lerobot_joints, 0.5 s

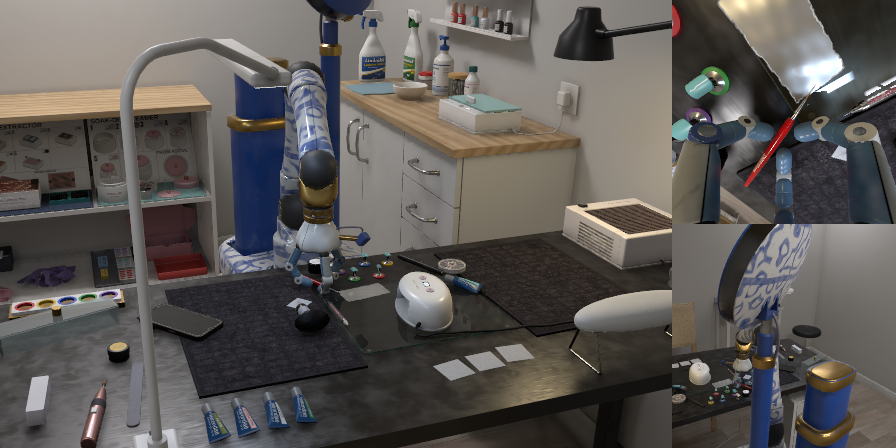R joints 17 9 -5 108 1 64 50, 425 -140 754, 0 1 -100, 31 -95 -1, 26, tips 0 -21 133, 18 11 133, -18 10 132. Torso joints 228. Base. Camera 1664 -792 1418, -82 46 -35, 49 87 0
{"j1.pos": 16.6, "j2.pos": 8.6, "j3.pos": -5.0, "j4.pos": 107.7, "j5.pos": 1.1, "j6.pos": 63.9, "j7.pos": 49.9, "grip.pos": 18, "thumb_x.pos": 0.0, "thumb_y.pos": -21.5, "thumb_z.pos": 132.5, "index_x.pos": 17.9, "index_y.pos": 10.5, "index_z.pos": 132.6, "middle_x.pos": -18.1, "middle_y.pos": 10.4, "middle_z.pos": 132.2, "t1.pos": 228.0, "forward.pos": 0.0, "left.pos": 0.0, "turn_left.pos": 0.0}

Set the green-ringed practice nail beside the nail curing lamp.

{"j1.pos": 16.5, "j2.pos": 7.3, "j3.pos": -5.1, "j4.pos": 104.8, "j5.pos": 1.0, "j6.pos": 68.1, "j7.pos": 50.1, "grip.pos": 19, "thumb_x.pos": 0.0, "thumb_y.pos": -21.8, "thumb_z.pos": 132.8, "index_x.pos": 18.6, "index_y.pos": 10.8, "index_z.pos": 133.0, "middle_x.pos": -19.2, "middle_y.pos": 10.8, "middle_z.pos": 132.6, "t1.pos": 228.0, "forward.pos": 0.1, "left.pos": 0.2, "turn_left.pos": 0.0}
